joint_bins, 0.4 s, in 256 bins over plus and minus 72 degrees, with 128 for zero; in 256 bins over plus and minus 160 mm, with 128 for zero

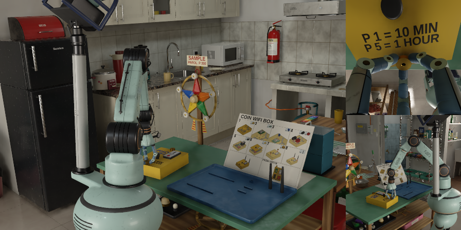R joints -40 37 111 -6 28 166, 349 303 79, 0 0 -100, -51 -86 0, 21, tips 0 -18 146, 16 9 147, -17 9 147. Torso joints 313. Base. Camera -834 -1096 804, 68 69 -26, 70 -71 -5

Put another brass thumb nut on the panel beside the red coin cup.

128 128 128 128 128 128 59 128 114 133 146 136 135 111 137 135 128 128 128 128
